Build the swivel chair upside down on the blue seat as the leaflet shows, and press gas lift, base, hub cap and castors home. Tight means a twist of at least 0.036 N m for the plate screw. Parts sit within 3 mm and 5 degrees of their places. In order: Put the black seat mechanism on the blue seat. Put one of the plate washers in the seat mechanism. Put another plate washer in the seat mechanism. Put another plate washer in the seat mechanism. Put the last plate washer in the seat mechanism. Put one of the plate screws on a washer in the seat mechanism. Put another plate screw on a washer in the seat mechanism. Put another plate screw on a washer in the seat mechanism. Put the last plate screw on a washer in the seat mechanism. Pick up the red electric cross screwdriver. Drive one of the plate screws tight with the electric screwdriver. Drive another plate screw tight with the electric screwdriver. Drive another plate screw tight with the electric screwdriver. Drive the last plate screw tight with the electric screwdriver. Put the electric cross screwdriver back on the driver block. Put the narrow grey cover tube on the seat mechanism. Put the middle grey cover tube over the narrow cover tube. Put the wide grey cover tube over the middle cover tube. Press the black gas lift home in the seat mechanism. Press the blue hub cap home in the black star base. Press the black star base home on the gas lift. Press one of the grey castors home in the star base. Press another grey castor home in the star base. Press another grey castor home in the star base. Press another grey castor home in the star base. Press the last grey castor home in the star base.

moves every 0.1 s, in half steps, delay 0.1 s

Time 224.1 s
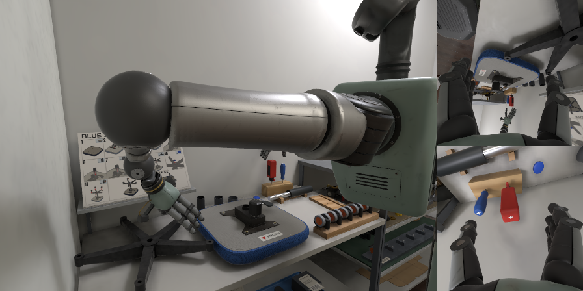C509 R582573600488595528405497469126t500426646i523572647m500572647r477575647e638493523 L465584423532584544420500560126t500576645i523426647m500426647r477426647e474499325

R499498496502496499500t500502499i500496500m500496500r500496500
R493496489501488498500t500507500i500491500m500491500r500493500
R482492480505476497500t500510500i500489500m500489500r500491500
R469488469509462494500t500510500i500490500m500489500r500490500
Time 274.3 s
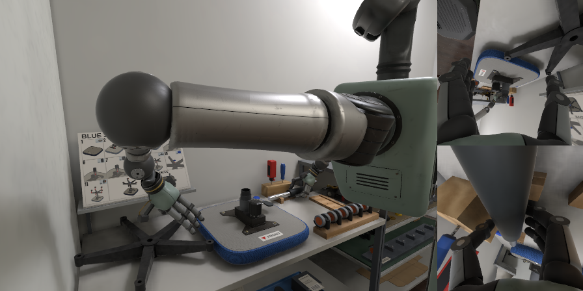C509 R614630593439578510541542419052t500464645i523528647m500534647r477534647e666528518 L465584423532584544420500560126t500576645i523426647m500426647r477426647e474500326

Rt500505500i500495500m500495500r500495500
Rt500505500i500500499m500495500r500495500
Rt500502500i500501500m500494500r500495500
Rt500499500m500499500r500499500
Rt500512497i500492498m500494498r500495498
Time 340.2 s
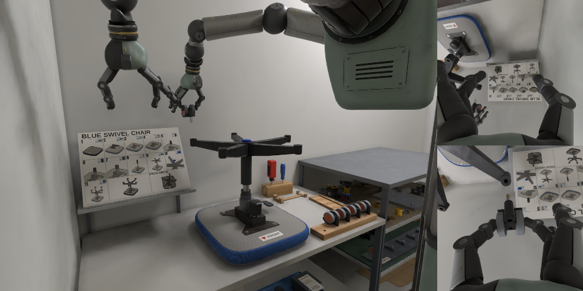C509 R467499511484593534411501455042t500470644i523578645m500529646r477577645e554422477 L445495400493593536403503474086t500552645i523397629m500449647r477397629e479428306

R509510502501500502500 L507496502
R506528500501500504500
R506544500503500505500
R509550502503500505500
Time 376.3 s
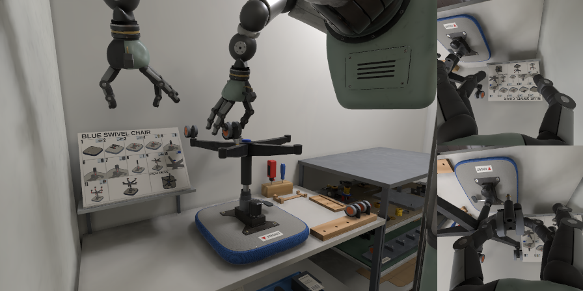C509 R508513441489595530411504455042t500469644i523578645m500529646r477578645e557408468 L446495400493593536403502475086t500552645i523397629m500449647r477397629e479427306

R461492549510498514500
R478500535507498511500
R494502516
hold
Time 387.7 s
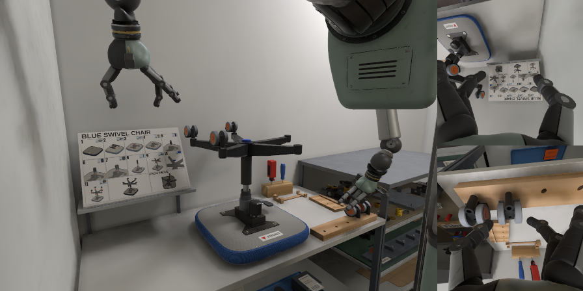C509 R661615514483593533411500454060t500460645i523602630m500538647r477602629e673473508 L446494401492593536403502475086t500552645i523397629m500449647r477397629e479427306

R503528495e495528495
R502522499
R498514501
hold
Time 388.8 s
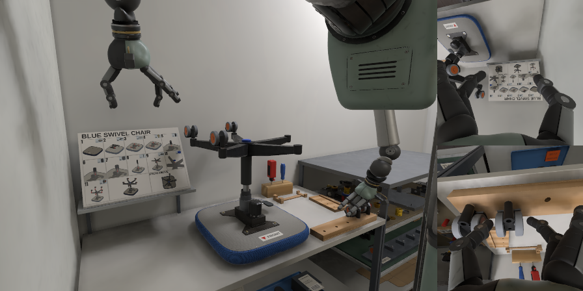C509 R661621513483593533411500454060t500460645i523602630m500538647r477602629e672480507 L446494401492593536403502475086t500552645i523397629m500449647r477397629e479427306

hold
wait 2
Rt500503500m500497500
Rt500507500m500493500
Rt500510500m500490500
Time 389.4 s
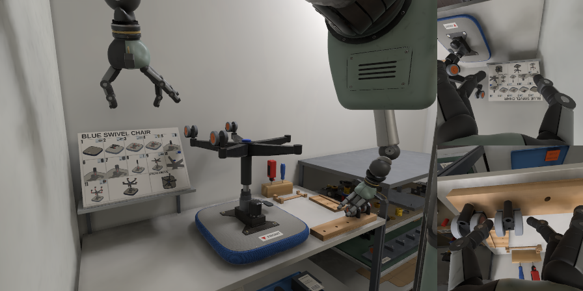C509 R660621513483593533411500454059t500460645i523602630m500537647r477602629e672480507 L446494401492593536403502475086t500552645i523397629m500449647r477397629e479427306

Rt500508500m500498500
Rt500508499i500499501m500489498r500498502
Rt500518495i500495504m500472491r500495504
Rt500528490i500494505m500457481r500494505
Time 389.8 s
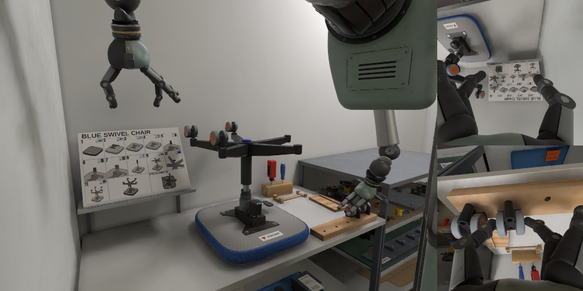C509 R661621513483593533411500454046t500468645i523602630m500531647r477602629e672480507 L446494401492593536403502475086t500552645i523397629m500449647r477397629e479427306

Rt500530489i500494505m500456479r500494505
Rt500530489i500494505r500494505
Rt500528490i500493505m500459481r500493505
Ri500493505m500460482r500493505
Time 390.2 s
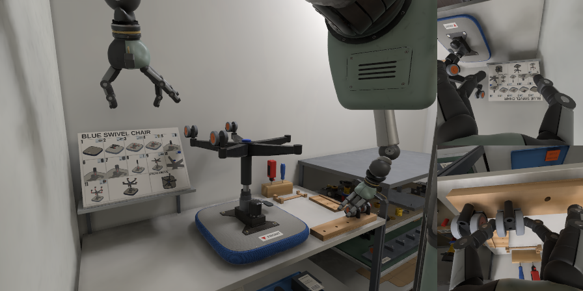C509 R660621513483593533411500454042t500469645i523595635m500529646r477595635e672480507 L446494401492593536403502475086t500552645i523397629m500449647r477397629e479427306

Rt500527491i500493504m500461483r500493504
Rt500526491i500493504r500493504
R501496498i500494504r500493504
R501492498i500493503m500462484r500493504
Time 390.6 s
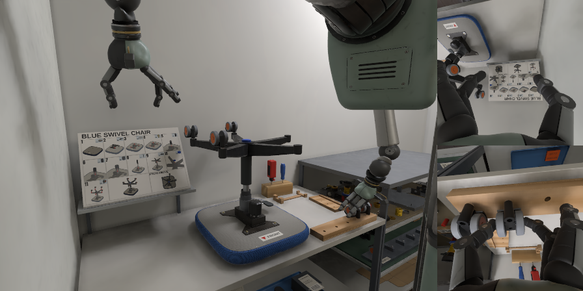C509 R661621513483593533411500454042t500469645i523587641m500529646r477587641e672480507 L446494401492593536403502475086t500552645i523397629m500449647r477397629e479427306

R499482498
R496470501i500498501
R489454507501500504500i500497501r500498501
R479438516500500506500
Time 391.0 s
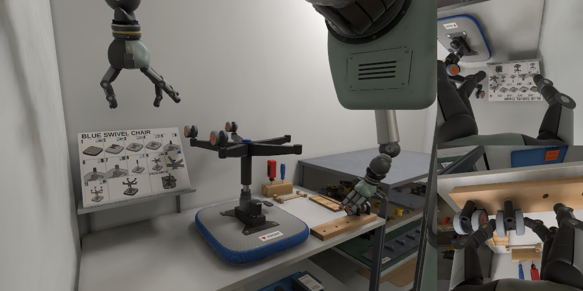C509 R660618514483593533411500454042t500469645i523580644m500529646r477580644e673477507 L446494401492593536403502475086t500552645i523397629m500449647r477397629e479427306

R470422527498498509500
R458408538497498513500
R450400544497498513500
R448398547497496513500
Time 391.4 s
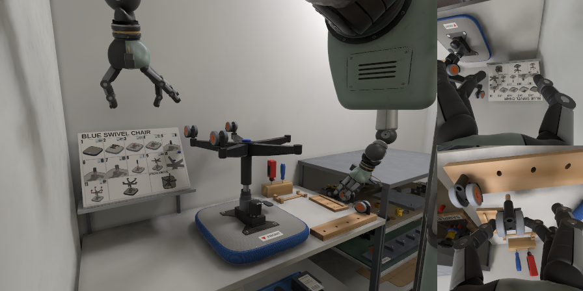C509 R653601519477592532412494454042t500469645i523577645m500529646r477580645e680460505 L446494401492593536403502475086t500552645i523397629m500449647r477397629e479427306

R449396549497496513500
R449398549497498511500
R447398551499498511500
R449400549498498509500e519450464
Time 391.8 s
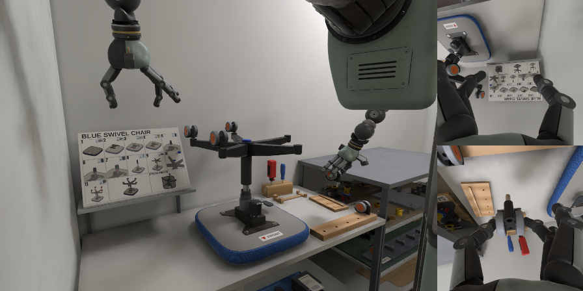C509 R642579530468590529413485452042t500469645i523577645m500529646r477580645e687441498 L446494401492593536403502475086t500552645i523397629m500449647r477397629e479427306

R447398549498500507500e516458467
R445398550500500506500e511466472
R442400548499498504500e506476482
R440400547
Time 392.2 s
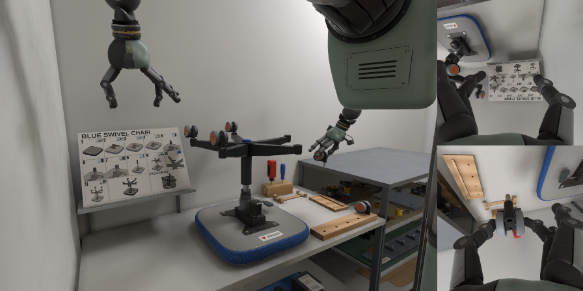C509 R629557541463589528415480452042t500469645i523577645m500529646r477580645e690431491 L446494401492593536403502475086t500552645i523397629m500449647r477397629e479427306

R435404544501500502500
R430408539
R420410533500500500500
R414416527499500498500
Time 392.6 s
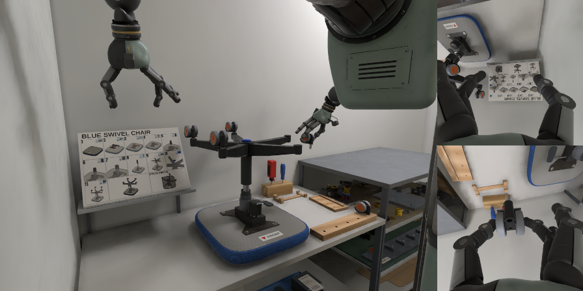C509 R615536551462588527415479451042t500469645i523577645m500529646r477580645e690429490 L446494401492593536403502475086t500552645i523397629m500449647r477397629e479427306

R404422519501500496500
R397428510503502495500
R407442502503502495500
R437462496
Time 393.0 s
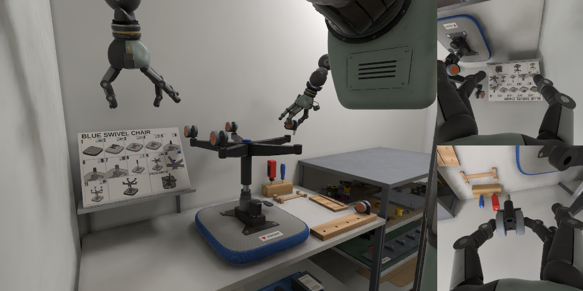C509 R594519555464589528414481452042t500469645i523577645m500529646r477580645e683437500 L446494401492593536403502474086t500552645i523397629m500449647r477397629e479427306

R459476494501500498500
R469482494501500498500
R469484494501500498500
R467484494501502498500
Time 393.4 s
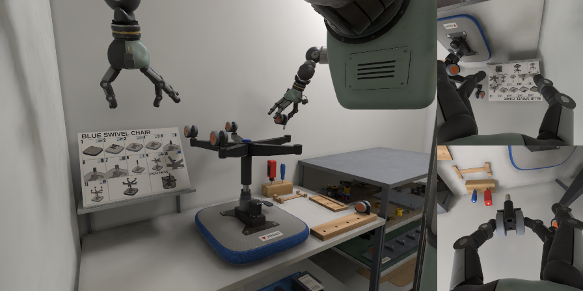C509 R583513555467590529414483452042t500469645i523577645m500529646r477580645e675450509 L446494401492593536403502475086t500552645i523397629m500449647r477397629e479427306

R465484495e452538529 Le499496504
R469486494499500498500e461512525
R476486494501500498500e468494519 Le497504503
R480492493501500498500e473486515 Le497508503
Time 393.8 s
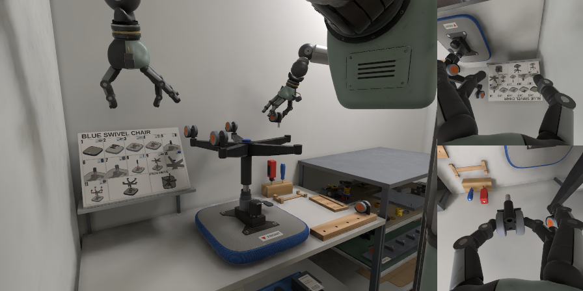C509 R575510554468590529413485453042t500469645i523577645m500529646r477580645e667457515 L446494401492593536403502475086t500552645i523397629m500449647r477397629e479426306

R480488493501500498500e474484513 Le499504502
R480486493e474482513 Le499498504
R480490493501500498500e474486511
R480490495e474484511 Le499496504
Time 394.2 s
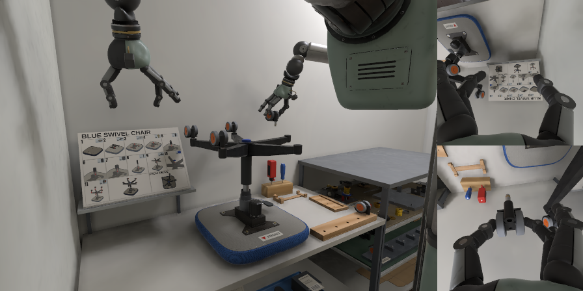C509 R570508553470591530413487453042t500469645i523577645m500529646r477580645e662453517 L446494401492593536403502475086t500552645i523397629m500449647r477397629e479428306

R480490495e475482509
R482490494499502498500e471480510
R481490492e470482510
R475488492501500498500e466482511
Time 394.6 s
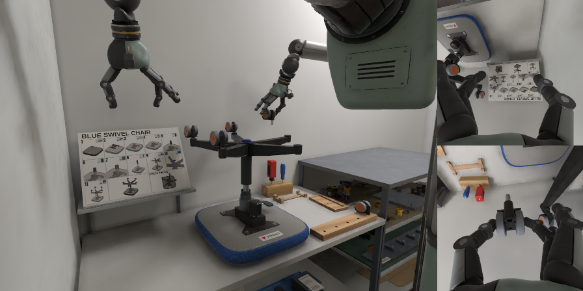C509 R566507552472591530412488453042t500469645i523577645m500529646r477580645e657450519 L446494401492593536403502475086t500552645i523397629m500449647r477397629e479427306

R444482484503500495500e432460518
R409472474504502491500e390430521
R395468472503502487500e369414512
R404472472503502487500e375416496
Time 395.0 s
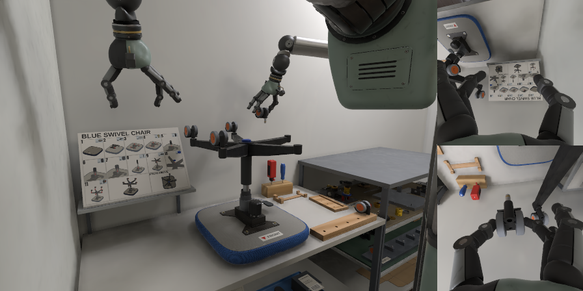C509 R554503549476592531412492454042t500469645i523577645m500529646r477580645e642441522 L446494401492593536403502474086t500552645i523397629m500449647r477397629e479427306

R432478477504502491500e408434487
R463486485503502495500e443456486
R488492493e471476491
hold
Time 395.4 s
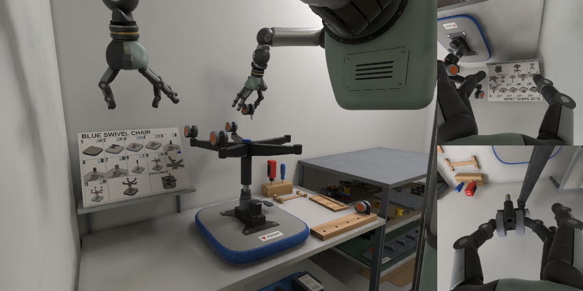C509 R537499544484593534411501455042t500469645i523577645m500529646r477580645e622426520 L445495400493593536403502475086t500552645i523397629m500449647r477397629e479427306

hold
hold
hold
B494498500
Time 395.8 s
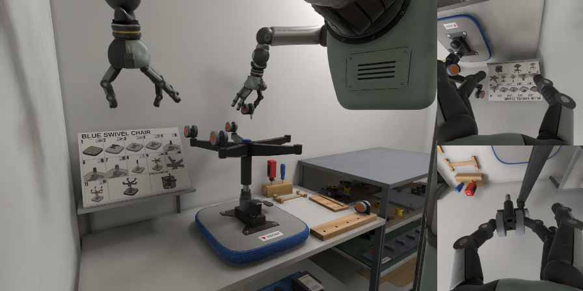C509 R537499544483593533411500455042t500469645i523577645m500529646r477580645e621425520 L446494401492593536403502475086t500552645i523397629m500449647r477397629e479427306

B483494501
B469489501
B457484500
B448481500
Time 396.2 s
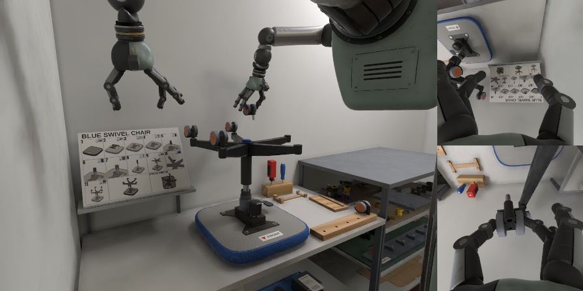C509 R542499542484593533411501455042t500469645i523577645m500529646r477580645e628425518 L451496398493593536403503474086t500552645i523397629m500449647r477397629e486428303

B445480500
B448481500
B455483500
B463487501
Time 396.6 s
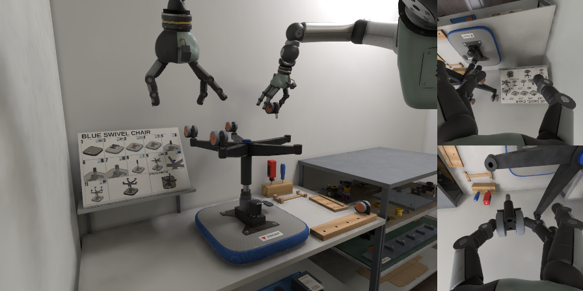C509 R569498533483593534411500455042t500469645i523577645m500529646r477580645e652425510 L478493390492593536403502474086t500552645i523397629m500449647r477397629e510428295

B476492500
B490496500
hold
hold
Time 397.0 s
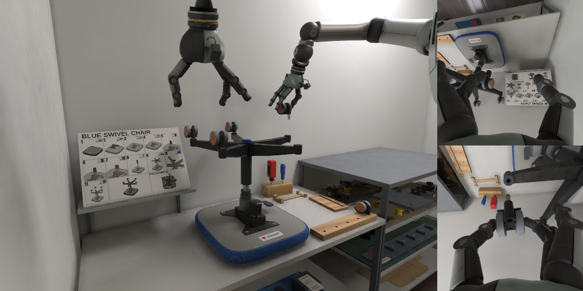C509 R580498530483593533411500455042t500469645i523577645m500529646r477580645e662425506 L489494386492593536403502474086t500552645i523397629m500449647r477397629e521427292

hold
hold
hold
hold
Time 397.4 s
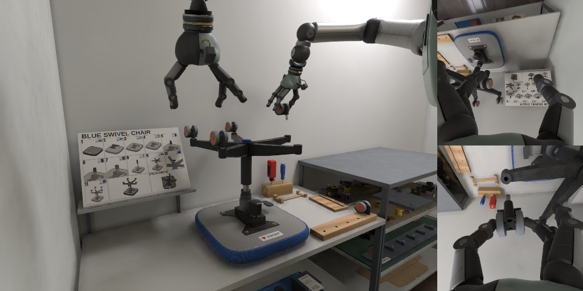C509 R577499531484593533411501455042t500469645i523577645m500529646r477580645e662425506 L486495387493593536403502474086t500552645i523397629m500449647r477397629e521427292

hold
hold
hold
R502512499501500502500e500500500
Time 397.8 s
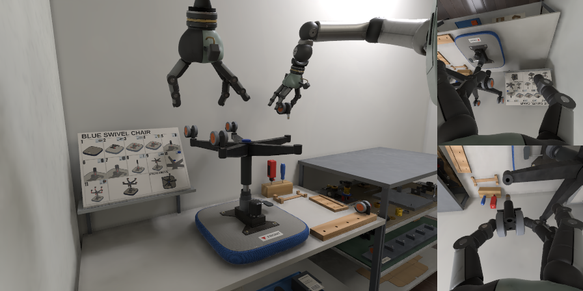C509 R578498530483593533411500455042t500469645i523577645m500529646r477580645e662425506 L488494386492593536403502474086t500552645i523397629m500449647r477397629e521427292

R506526498e504496499
R508540498501500504500e505508503
R508550498502500506500e508522508
R506550498502500506500
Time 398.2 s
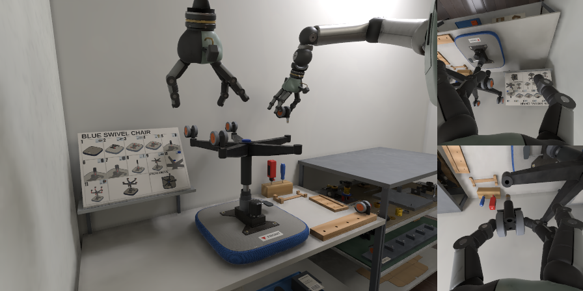C509 R578504530482592534411499455042t500469645i523577645m500529646r477580645e663425506 L487494386492593536403502474086t500552645i523397629m500449647r477397629e521428292

R502534499
R504518499
hold
hold
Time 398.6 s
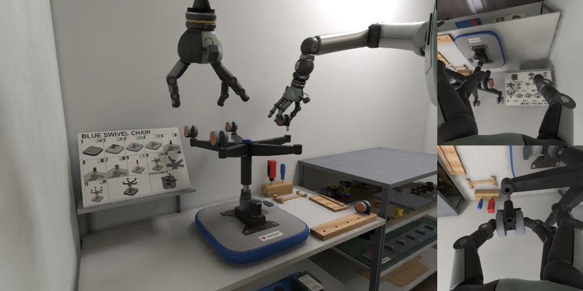C509 R579512531480592534411497455042t500469645i523577645m500529646r477580645e665429508 L487495387492593536403502474086t500552645i523397629m500449647r477397629e521427292

hold
hold
hold
hold
R504498499
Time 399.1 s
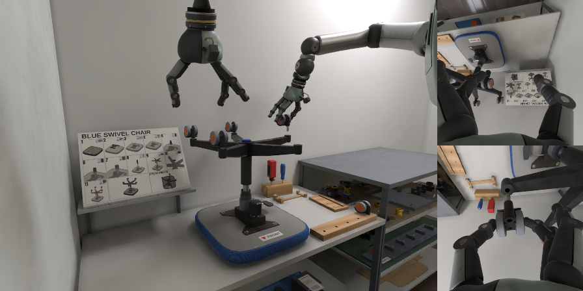C509 R579512531480592534411497455042t500469645i523577645m500529646r477580645e665429508 L487494386492593536403502474086t500552645i523397629m500449647r477397629e521427292

hold
hold
hold
R501502498501500502500
R503508497
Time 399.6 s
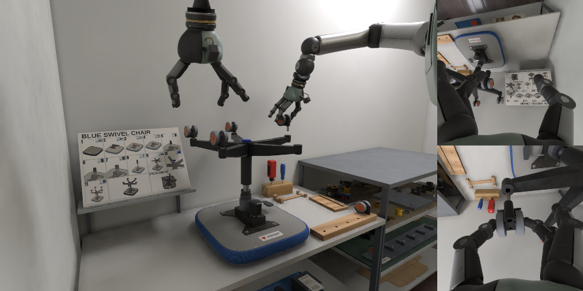C509 R579512531479592535411497455042t500469645i523577645m500529646r477580645e665429508 L487494386492593536403502474086t500552645i523397629m500449647r477397629e521427292

R505512497502500501500
R505514497503500503500
R503512497
R501508498
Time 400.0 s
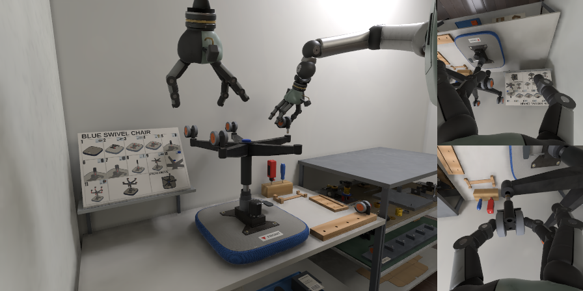C509 R580515530478591536411496455042t500469645i523577645m500529646r477580645e666431508 L487495386492593536403502474086t500552645i523397629m500449647r477397629e521427292

R501508498
R502510499
R504510499
R504508499
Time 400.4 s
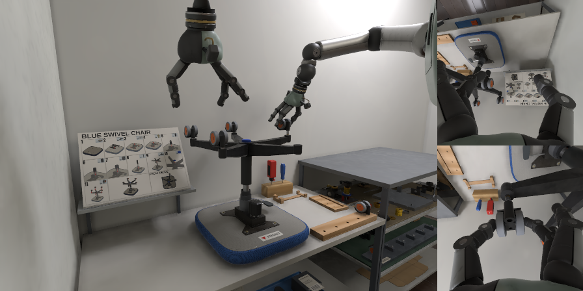C509 R579518530478591536411496455042t500469645i523577645m500529646r477580645e666432509 L487495386492593536403502474086t500552645i523397629m500449647r477397629e521427292

hold
hold
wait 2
R501504498
R502512499
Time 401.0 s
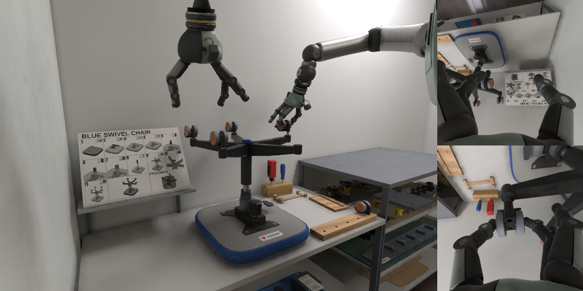C509 R580519530478591536411496455042t500469645i523577645m500529646r477580645e666433509 L487494386492593536403502474086t500552645i523397629m500449647r477397629e521427292

R504518499
R504520499
R504522499
R503524497
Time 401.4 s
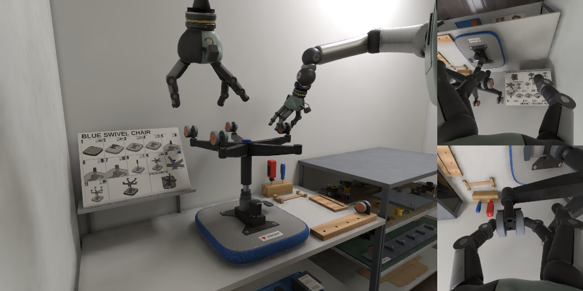C509 R580522530477591536411496455042t500469644i523577645m500529646r477580645e666434509 L487494386492593536403502474086t500552645i523397629m500449647r477397629e521427292

R503526497
R503528497
Rt500526491m500461483r500499500
R504528499
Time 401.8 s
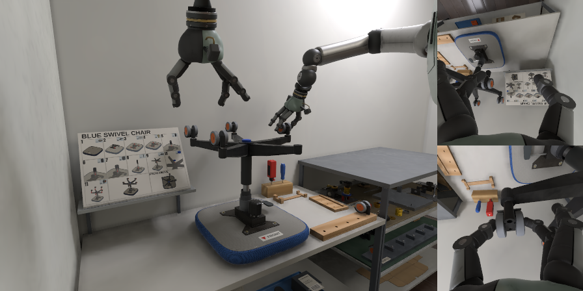C509 R580523530477590537411496455042t500469644i523577645m500529646r477580645e665435510 L488494386492593536403502474086t500552645i523397629m500449647r477397629e521427292

Rt500529490m500459481r500499500
Rt500530489m500457480r500499500
Rt500531489m500456479
R506522498e494500500
R504518499
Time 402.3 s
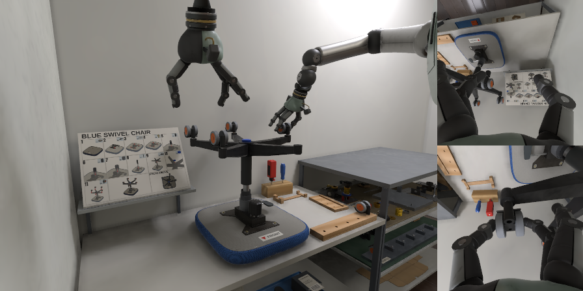C509 R579523530477590537411496455042t500469644i523577645m500528645r477577645e665435509 L488495386492593536403502474086t500552645i523397629m500449647r477397629e521427292

R504508499498498499500
R506500498
R504496499
R504492499
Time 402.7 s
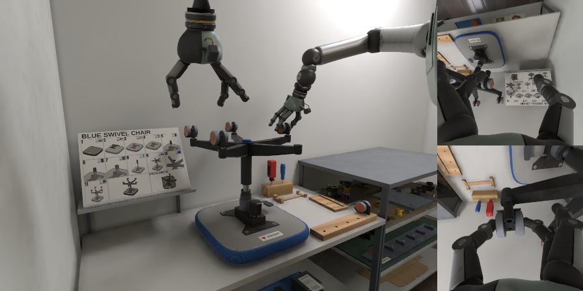C509 R579523530477590536411496454042t500469644i523577645m500528646r477577645e665434509 L487495386492593536403502474086t500552645i523397629m500449647r477397629e521427292

R504492499
R504492499
hold
hold
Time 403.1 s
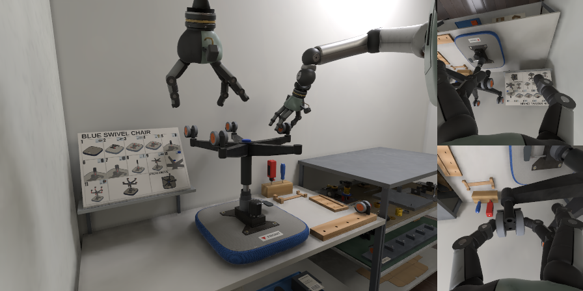C509 R579522530477591536411496454042t500469644i523577645m500529646r477577645e666434509 L487494386492593536403502474086t500552645i523397629m500449647r477397629e521428292

Rt500516496m500476492
Rt500499500m500499500
Rm500500501
Rt500499500m500499500
Rm500499500
Rt500499500i500502499m500500499r500502499
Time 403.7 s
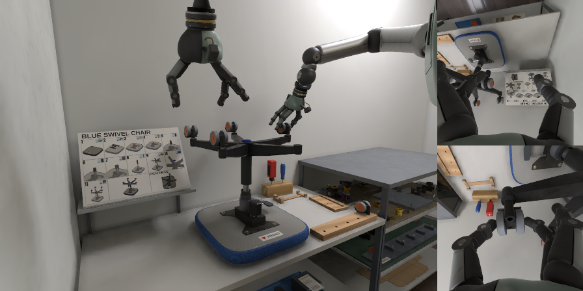C509 R580522530477591536411496454047t500467644i523577645m500532647r477577645e666434509 L487494386492593536403502474086t500552645i523397629m500449647r477397629e521427292

Rt500495500i500503499m500504499r500503499
Rt500491500i500514493m500507499r500512494
Rt500493501i500517491r500514492
Rt500497501i500516490m500503500r500514492
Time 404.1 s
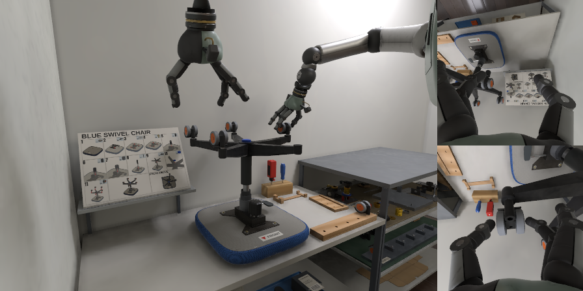C509 R580522530477591536411496454056t500462644i523586641m500536646r477584642e666434509 L487494386492593536403502474086t500552645i523397629m500449647r477397629e521427292

Ri500511492r500513491
Ri500505496r500510492
R502498499i500504497
R502492499i500504496
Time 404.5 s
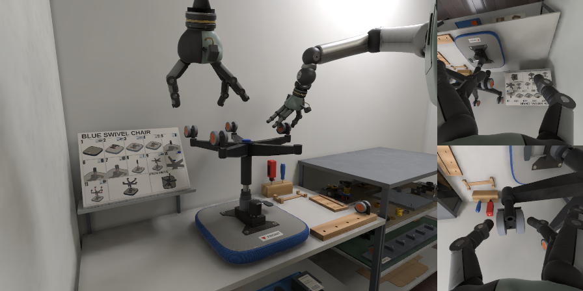C509 R580522530477591536411496454060t500461645i523599633m500538646r477598633e666434509 L487494386492593536403502474086t500552645i523397629m500449647r477397629e521427292

R502480499r500505496
R503462497i500504496
R510454497i500504496r500503498
R520454497i500504496r500503497
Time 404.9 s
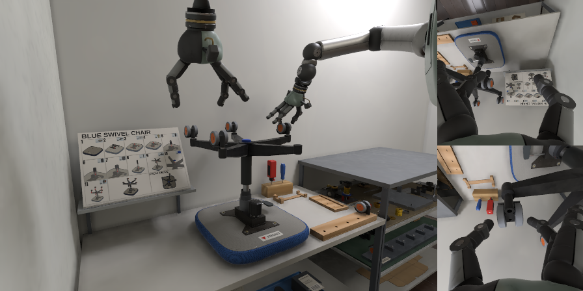C509 R580516530477591536411496454060t500461645i523599633m500538646r477600631e667432509 L487495387492593536403502474086t500552645i523397629m500449647r477397629e521427292

R538472496
R563502494
R579534494499500498500e566524499
R589558493i500504496
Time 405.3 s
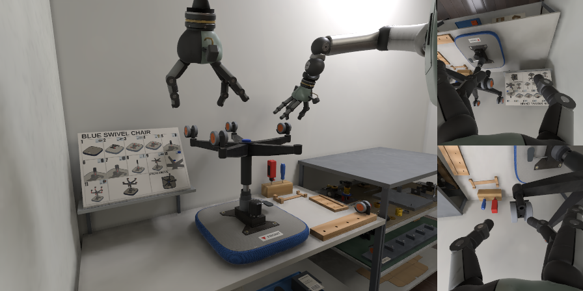C509 R590513529477591536411496454060t500461645i523598633m500538646r477602629e676432508 L487495386492593536403502474086t500552645i523397629m500449647r477397629e521427292

R593572492499500498500
R593578490498500499500
R588580489
R586580490i500504496e580564475
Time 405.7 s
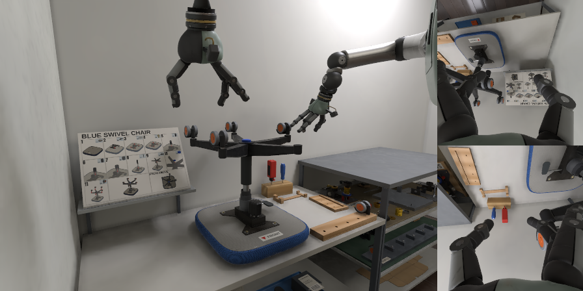C509 R610529528479591535411497454060t500461645i523598633m500538646r477603629e693443507 L487494387492593536403502474086t500552645i523397629m500449647r477397629e521427292

R586580490499500498500e577558470
R587582492
R584584490
R580584491500500500500i500504496
